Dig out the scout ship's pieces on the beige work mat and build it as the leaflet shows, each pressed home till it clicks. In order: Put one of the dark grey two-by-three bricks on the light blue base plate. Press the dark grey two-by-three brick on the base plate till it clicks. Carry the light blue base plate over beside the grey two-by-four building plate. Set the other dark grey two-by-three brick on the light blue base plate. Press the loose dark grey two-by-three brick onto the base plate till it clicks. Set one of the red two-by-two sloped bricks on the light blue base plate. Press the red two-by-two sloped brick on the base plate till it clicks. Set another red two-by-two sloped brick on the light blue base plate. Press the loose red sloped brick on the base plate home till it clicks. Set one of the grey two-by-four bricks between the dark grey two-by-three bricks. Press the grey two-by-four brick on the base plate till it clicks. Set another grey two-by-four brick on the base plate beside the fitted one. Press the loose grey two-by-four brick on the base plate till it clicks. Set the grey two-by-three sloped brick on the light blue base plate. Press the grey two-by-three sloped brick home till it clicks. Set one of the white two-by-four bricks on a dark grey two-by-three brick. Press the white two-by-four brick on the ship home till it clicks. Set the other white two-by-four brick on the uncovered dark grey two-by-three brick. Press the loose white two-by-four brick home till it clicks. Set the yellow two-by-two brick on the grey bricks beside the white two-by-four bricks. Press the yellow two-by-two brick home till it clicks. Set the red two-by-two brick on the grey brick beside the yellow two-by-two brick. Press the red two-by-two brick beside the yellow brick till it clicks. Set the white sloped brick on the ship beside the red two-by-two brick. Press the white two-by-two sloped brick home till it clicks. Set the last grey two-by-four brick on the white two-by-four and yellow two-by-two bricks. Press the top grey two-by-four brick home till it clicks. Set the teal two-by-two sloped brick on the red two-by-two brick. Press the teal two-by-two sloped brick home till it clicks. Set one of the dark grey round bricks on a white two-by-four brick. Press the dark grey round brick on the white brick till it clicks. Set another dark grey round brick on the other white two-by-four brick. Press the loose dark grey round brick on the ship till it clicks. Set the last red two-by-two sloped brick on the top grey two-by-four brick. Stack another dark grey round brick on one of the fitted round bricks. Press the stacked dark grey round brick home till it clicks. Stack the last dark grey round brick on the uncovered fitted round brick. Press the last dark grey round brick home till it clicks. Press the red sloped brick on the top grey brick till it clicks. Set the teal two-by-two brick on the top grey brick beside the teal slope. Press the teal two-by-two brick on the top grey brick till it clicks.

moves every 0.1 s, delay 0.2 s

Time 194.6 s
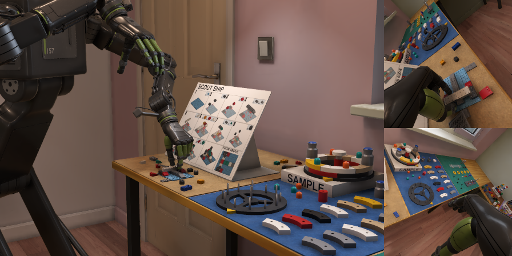C510 R468516564500600500591500458096t515488623i521606624m504606625r487607622l472604602e392499529 L487598632500600498440501580011t514472624i515438625m507455564r490458557l478459551e471522725

L500497501m499500504r500502504
L499495501m500499504l501501504
L499493500m500500502
L499492500501500500500m500500502r500499502
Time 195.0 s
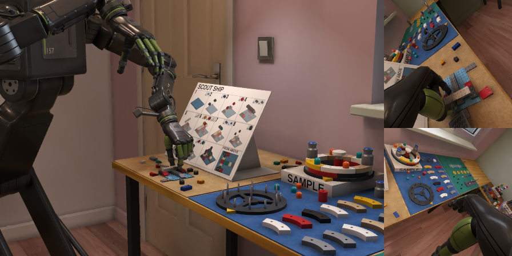C510 R468516564500600500591500458096t515488623i521606624m504606625r487607622l472604602e392499529 L487597632500600498440501580010t515471624i515436625m506456571r490461563l479461558e472521725

L497492504
L491494512m500500502
L491497514
L495498508r500500501
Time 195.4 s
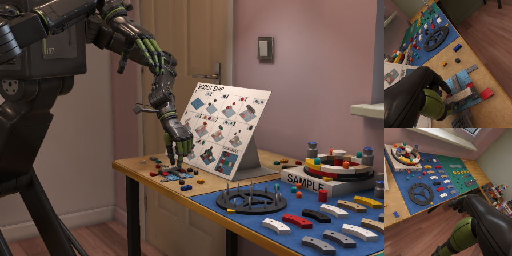C510 R468516564500600500591500458096t515488623i521606624m504606625r487607622l472604602e392499529 L486594633500600499440501580010t515471624i515436625m506456573r490460565l479461559e471520727

L498499502
hold
hold
hold
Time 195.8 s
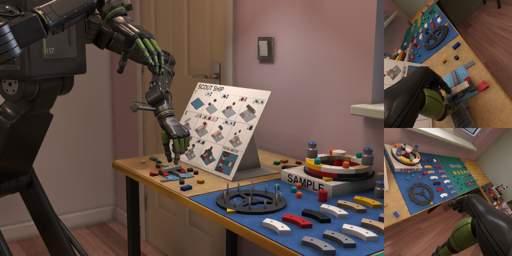C510 R468516565500600500591500458096t515488623i521606624m504606625r487607622l472604602e392499529 L485594636500600499440501580010t515471624i515436625m506456574r490460566l479461559e471520729

L499501500e503496497
L499503500e502498496
L500508502501500500500e499503498
L500513504
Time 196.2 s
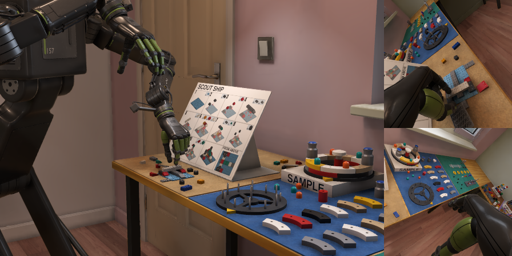C510 R468516564500600500591500458096t515488623i521606624m504606625r487607622l472604602e392499529 L485594636500600499440501580010t515471624i515436625m506456574r490460566l479461559e471519728

L499516506
L497518509i499497501
L496518511i499496502
L495517512i499495502
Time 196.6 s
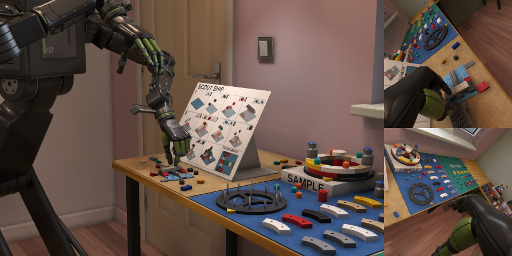C510 R468516564501600500591499458096t515488623i521606624m504606625r487607622l472604602e392499529 L485596635502600498441503580008t515471624i516439624m506456574r490460566l479461559e470520729

L496509508
L498501503i499496502
L500496500
L500493499
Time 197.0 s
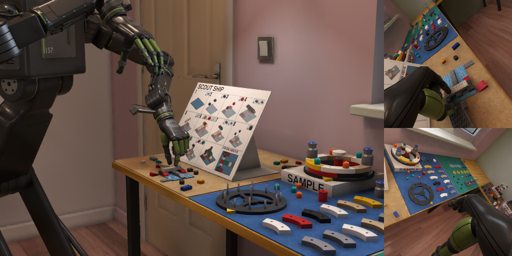C510 R468516564500600500591500458096t515488623i521606624m504606625r487607622l472604602e392499529 L484595636501600498440502580010t515471625i515435625m506456575r490460566l479461559e470520729

L499493499i500499500
L498495500i500502499
hold
Li500502499
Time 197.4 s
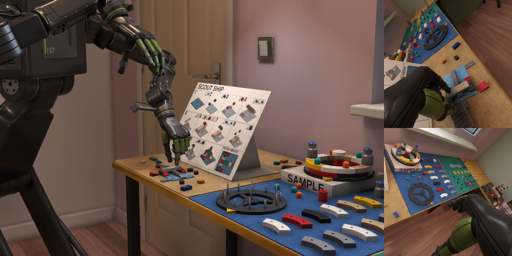C510 R469516564500600500591500458096t515488623i521606624m504606625r487607622l472604602e392499529 L484593636500600500440500580011t515471624i515433626m506456575r490460566l479461559e471519729

L501499499t500502500i500499500
L505498492500499500500i500499500
L509496484500497500500
L515495474500495500500e509501473
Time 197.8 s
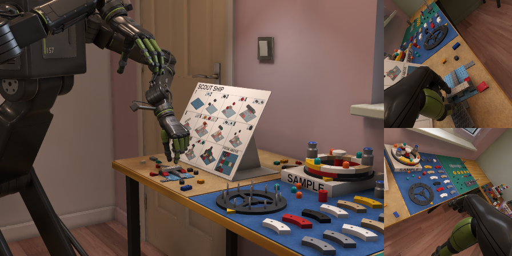C510 R468516564500600500591500458096t515488623i521606624m504606625r487607622l472604602e392499529 L485593635500600500440500580011t515471625i515435626m506456575r490460566l479461559e472519727

L521496466500494500500e510502464
L523499462500493500500e507504460
L523501462500493500500e504506458
L523504462499493499500e501506457
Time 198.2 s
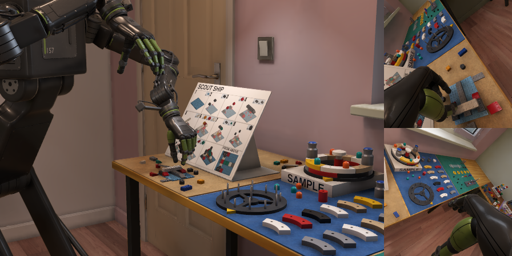C510 R468516564500600500591500458096t515488623i521606624m504606625r487607622l472604602e392499529 L493592623500600500434499575012t515472625i515435626m506456575r490460566l479461559e475520713

L522506464499494499500
L517506472500495499500
L511506481500496499500
L505503491
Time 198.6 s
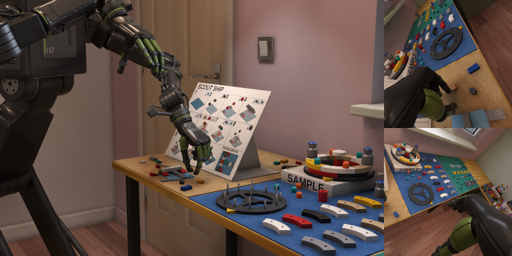C510 R468516564500600500591500458096t515488623i521606624m504606625r487607622l472604602e392498529 L503594607500600500427500568012t515472625i515435626m506456575r490460566l479461559e475522696

L501500498
hold
hold
L500507501
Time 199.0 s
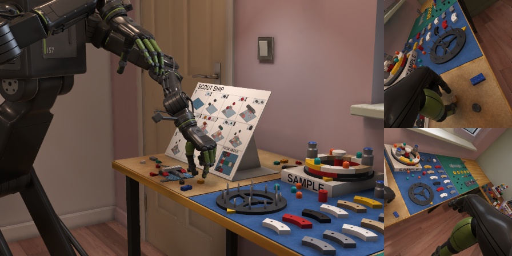C510 R468516564500600500591500458096t515488623i521606624m504606625r487607622l472604602e392498529 L506596603500600500425500566012t515473625i515435626m506456575r490460566l479461559e475523692

L500513500
L499512500
L500507501
hold
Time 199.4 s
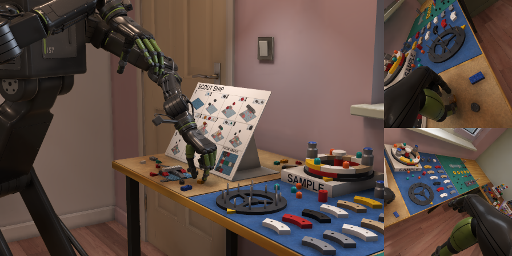C510 R468516564500600500591500458096t515488623i521606624m504606625r487607622l472604602e392498529 L506600603500600500425500567012t515473625i515435626m506456575r490460566l479461559e473525691

L499502502
hold
Lt501499500i500499500
Lt500494500i500505500
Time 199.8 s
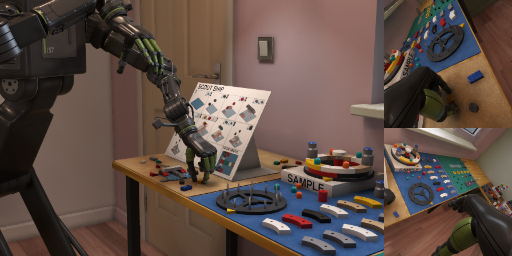C510 R468516564500600500591500458096t515488623i521606624m504606625r487607622l472604602e392498529 L506601603500600500425500567012t515473624i515435625m506456575r490460566l479461559e473526691

L499501502
Li500506500
Lt501493500i501506500
Lt501493500i501506500
Lt500492499i500503500
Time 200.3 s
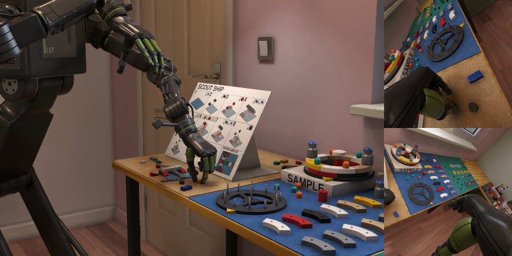C510 R468516564500600500591500458096t515488623i521606624m504606625r487607622l472604602e392499529 L506601603500600500425500567007t515470625i515440626m506456575r490460566l479461559e473526691

Lt501492498i501506498m500500499r500500499
Lt501487496i502511496m500500497r500500497l500499498
Lt502483494i503516494l501500497
Lm500500497r500500497
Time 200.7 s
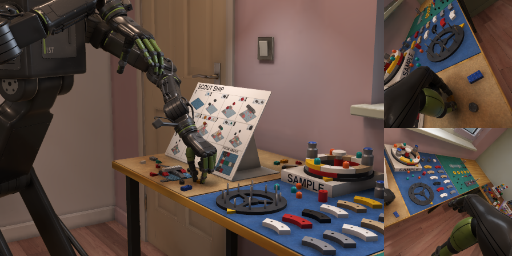C510 R468516564500600500591500458096t515488623i521606624m504606625r487607622l472604602e392499529 L506600603500600500425500567005t515469626i516442626m506456574r490460566l479461559e473525691

Lt502482494i503516494m500500497r500500497l501499497
Li502516494m500500497r500500497l501500497
L499501501m500500497r500500497
L499500501m500500497r500500497l500500498
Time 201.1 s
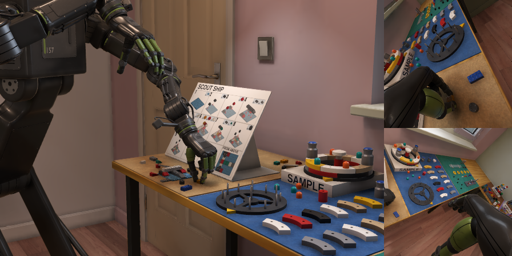C510 R468516564500600500591500458096t515488623i521606624m504606625r487607622l472604602e392499529 L506601603500600500425500567004t515468625i517443626m506456571r490460562l479461556e473526691

L499494502
L499488502500499500500m500500497r500499498l500499498
L497486505500493500500
L493489509500488500500
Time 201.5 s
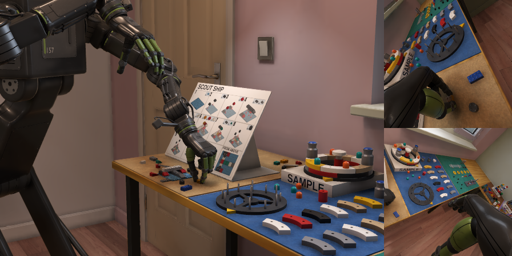C510 R468516564500600500591500458096t515488623i521606624m504606625r487607622l472604602e392499529 L506599603500600500425500566004t514468625i516443626m506456567r491460559l479460553e474525692

L492492510499485500500m500500497r499499499l500499499e500502503
L493493509499484500500
L493493509500485500500
L492494510500485500500m500499499r500499499l500499499
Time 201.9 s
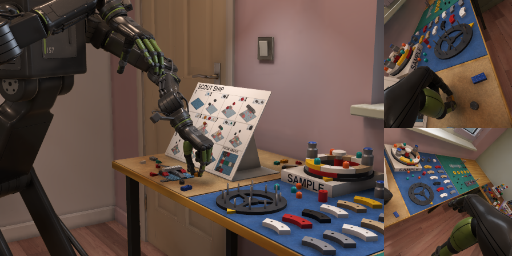C510 R468516564500600500591500458096t515488623i521606624m504606625r487607622l472604602e392499529 L503595606500600499414500552004t514468625i516443626m507456564r490459557l479459552e474526694

L492494510500485500500
L493495510501485500500
L493496509501485500500r500498499
L492496509500485500500
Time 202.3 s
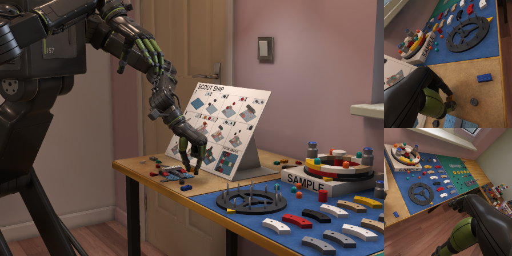C510 R468516564500600500591500458096t515488623i521606624m504606625r487607622l472604602e392499529 L500593610500600499405500531004t514468625i516443626m507455562r490458556l478458551e472528694

L492497509500485500500
L492497510500485500500e497503495
L492497510500484500500
L493498510500484500500
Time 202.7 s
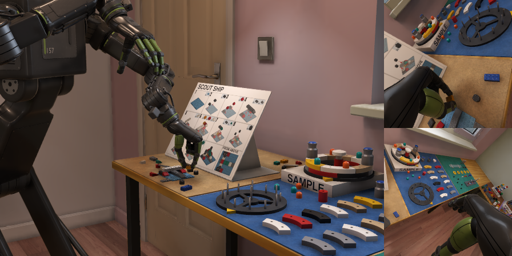C510 R468516564500600500591500458096t515488623i521606624m504606625r487607622l472604602e392499529 L497592614500600500400500508004t514468625i516443626m507455562r490457556l478458551e470530693

L493499509500485500500
L493499509500485500500
L493500510500485500500
L492501510500485500500
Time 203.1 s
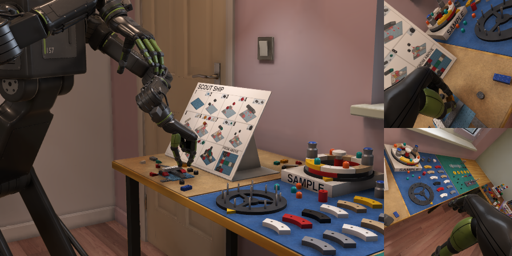C510 R468516564500600500591500458096t515488623i521606624m504606625r487607622l472604602e392499529 L494591617500600500401500485004t514468625i516443626m507455562r490457556l478458551e468533690

L492501510500485500500
L493501510500485500500e496504494
L493501510500485500500
L493501509500485500500
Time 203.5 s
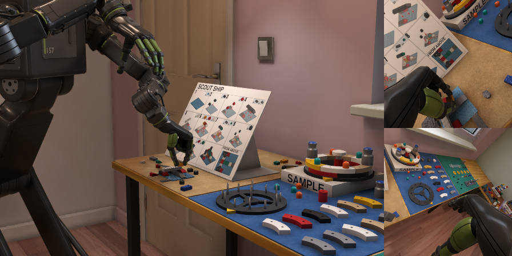C510 R468516564500600500591500458096t515488623i521606624m504606625r487607622l472604602e392499529 L491592621500600500406500465004t514468625i516443626m507455562r490457556l478458551e466536689

L492503509500485500500
L493503509500486500500
L496502507501491500500
hold
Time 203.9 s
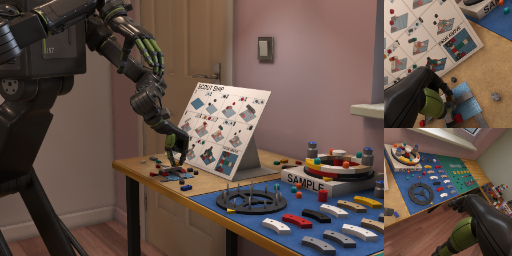C510 R468516564500600500591500458096t515488623i521606624m504606625r487607622l472604602e392499529 L488593624500600500417500445004t514468625i516443626m507455562r490457556l478458551e464538687

Lt504483495
hold
hold
L500500499501501500500
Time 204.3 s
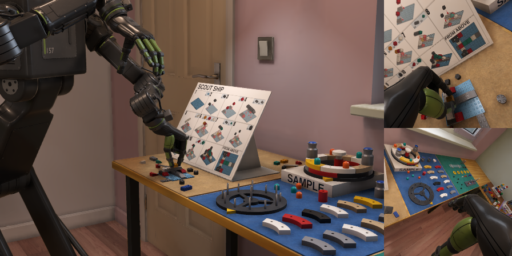C510 R468516564500600500591500458096t515488623i521606624m504606625r487607622l472604602e392499529 L487594626500600501421501438004t515468625i516443626m507455562r490457556l478458551e462539686

L500501498501503499500
L500503499
L499505501t501483495
L498505502
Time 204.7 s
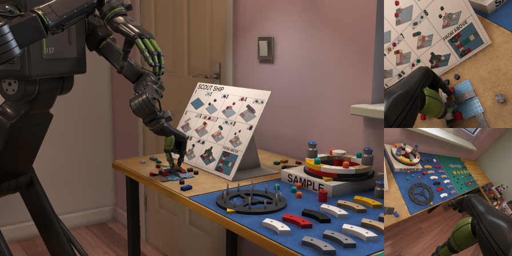C510 R468516564500600500591500458096t515488623i521606624m504606625r487607622l472604602e392499529 L487594625501600502420502440004t516468625i516443626m507455562r490457556l478458551e462539686

L498504502
L499503502
L499502502
hold
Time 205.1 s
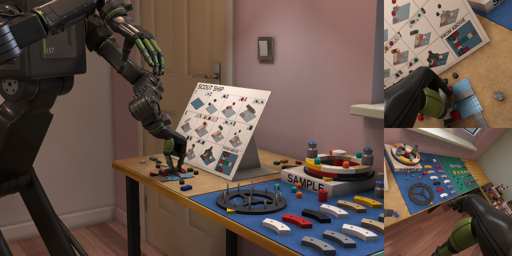C510 R468516564500600500591500458096t515488623i521606624m504606625r487607622l472604602e392499529 L487597626501600502420502440004t516468625i516443626m507455562r490457556l478458551e461540686

hold
L499500503500504500500
L499500504500508500500
hold
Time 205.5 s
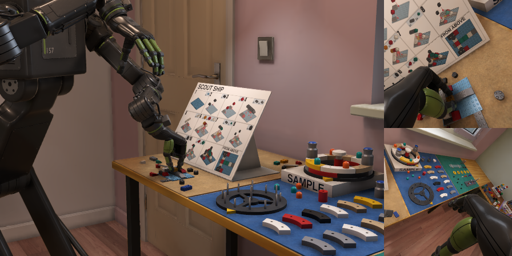C510 R468516564500600500591500458096t515488623i521606624m504606625r487607622l472604602e392499529 L487597626501600502419502441004t516468625i516443626m507455562r490457556l478458551e462540687

hold
Lt500483495i503517494
hold
Lt500487496i502513495
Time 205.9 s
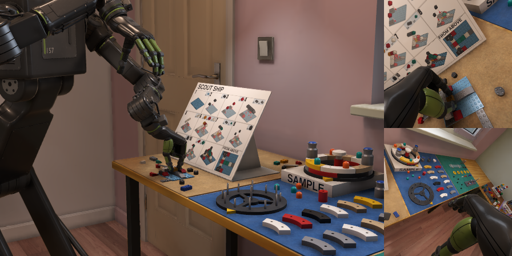C510 R468516564500600500591500458096t515488623i521606624m504606625r487607622l472604602e392499529 L487597626501600501416502446004t516468625i516443626m507455562r490457556l478458551e462540688

Lt501496499i501504499
L500499502t501501500i500499500
Lt501503500i500497500
Lt500505500i499495500
L499497501t499504499i499493499m500501505r500502504l500502504
L499495501t499501499i499495499m500501504l500501503
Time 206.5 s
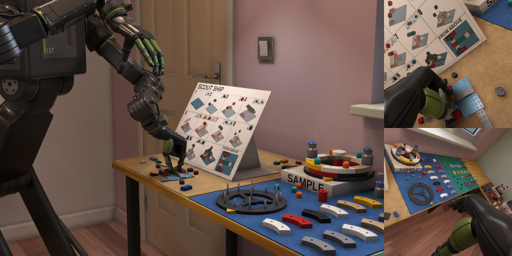C510 R468516564500600500591500458096t515488623i521606624m504606625r487607622l472604602e392499529 L487597626501600502416502446008t516471625i516441626m507455562r490457556l478458551e462540688

L500492501499500501500t499498500m500501507r500502507l501502506
L499491501498500501500t500498500i500500501m500500503r500500504l500501503e505495502
L491493497t500498500i500501500m500502505r500500504
L484496494m500501504l500500502
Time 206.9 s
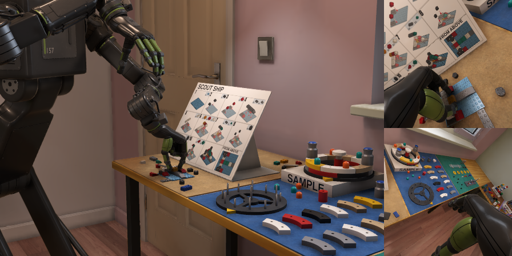C510 R468516564500600500591500458096t515488623i521606624m504606625r487607622l472604602e392499529 L487595626500600501416501446012t515472625i515435625m507456568r490459561l479460555e463539689

L487498496r500500502
L495498500r500500502
Lm499499502l500500502
Lr500501501
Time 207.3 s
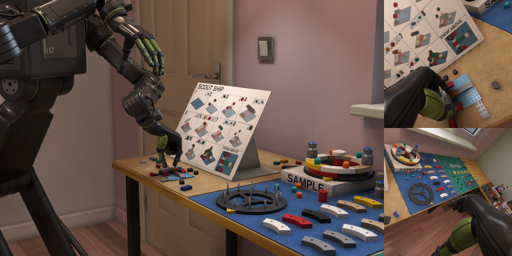C510 R468516564500600500591500458096t515488623i521606624m504606625r487607622l472604602e392499529 L482594625501600500416500446010t515471625i515436625m507457572r490459564l478461558e462540688

L500500501
L500501500
L499504500l501500500
L498509500
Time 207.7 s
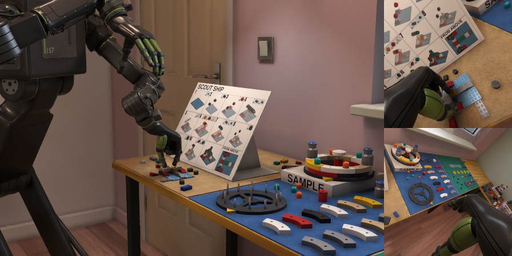C510 R468516564500600500591500458096t515488623i521606624m504606625r487607622l472604602e392499529 L482594625500600500416500446010t515471624i515436625m506457574r490460566l478461559e462540687

L497514500
L496516500500501501500
L495519501i500499501
L496520504i500499502
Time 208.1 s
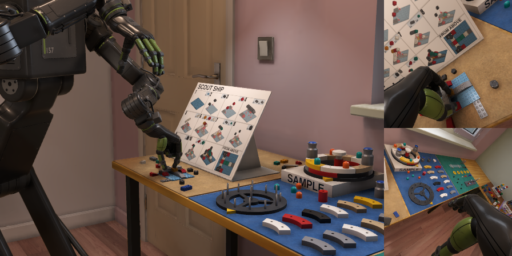C510 R468516565501600500591499458096t515488623i521606624m504606625r487607622l472604602e392499529 L482595624503600500416502446010t515471624i515436624m506456574r490460566l479461559e461540687

L497518505
L497510504
L497501500i499496503
L498495500500500504500i499496502
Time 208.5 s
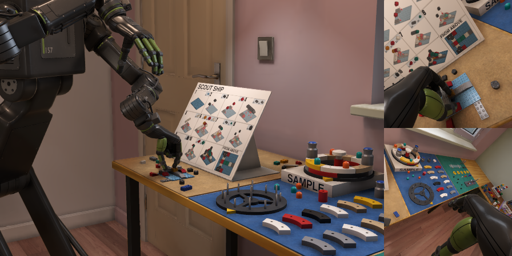C510 R468516564500600500591499458096t515488623i521606624m504606625r487607622l472604602e392499529 L483596625504600500416503446008t515471624i516439624m506456574r490460566l479461559e461540687

L499492501i499496501
L500492502i500498500
Li500501499
hold
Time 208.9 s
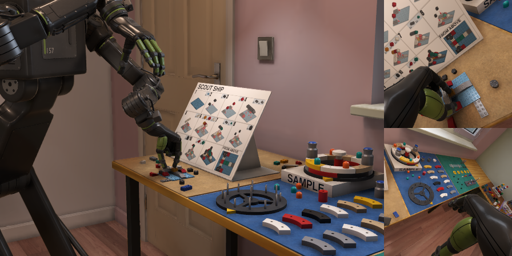C510 R469517564500600500591500458096t515488623i521606624m504606625r487607622l472604602e392499529 L482594624500600500415500447011t515471624i515434627m506456574r490460566l479461559e462540687

hold
L509493497497501500500t500502500i500498500e507493502
L519486493493503501500
L530477490489505502500
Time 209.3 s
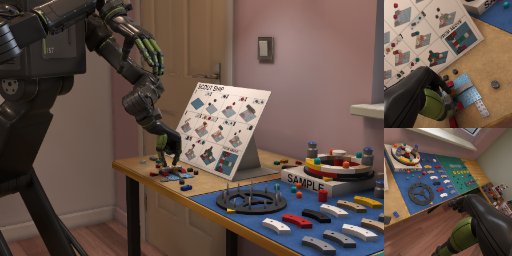C510 R468516564500600500591500458096t515488623i521606624m504606625r487607622l472604602e392499529 L482593624499600499415499447010t515471624i515436626m506456574r490460566l479461559e463539688

L538471489487506502500
L542466489486508502500
L541465489485510501500e517480516
L540464491485511501500e516479517
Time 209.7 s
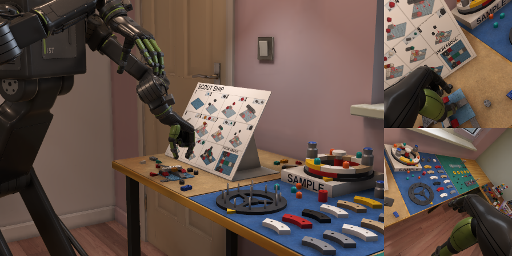C510 R468516564500600500591500458096t515488623i521606624m504606625r487607622l472604602e392499529 L497583619496598483412489454012t515473624i515435626m506456574r490460566l479461559e469532693

L538463494486512502500
L535462497486513501500
L532463500487513501500
L529464503488514501500
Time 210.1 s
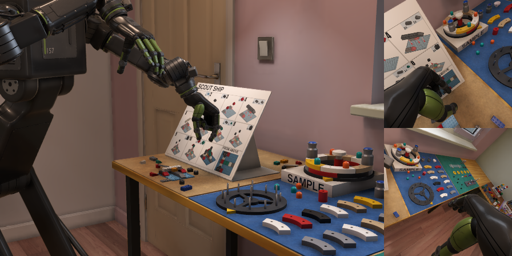C510 R468516564500600500591500458096t515488623i521606624m504606625r487607622l472604602e392499529 L514567614489593464406479474012t515473624i515434626m506456574r490460566l479461559e475524701

L527464505489515500500
L523464509489516500500
L520464512489516500500
L517465516490516499500
